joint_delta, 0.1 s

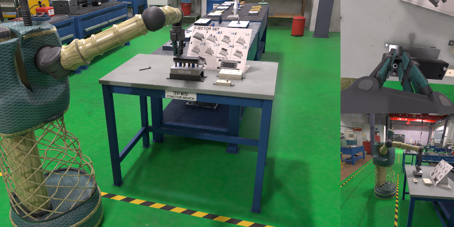R joints 121 41 57 86 113 78 20, 847 -284 157, 5 2 -100, 29 -96 0, 18. Torso joints 552. Base. Camera -621 -1765 706, 62 66 -42, 72 -69 -3

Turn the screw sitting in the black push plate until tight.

R481508532500496515245500 B500500500
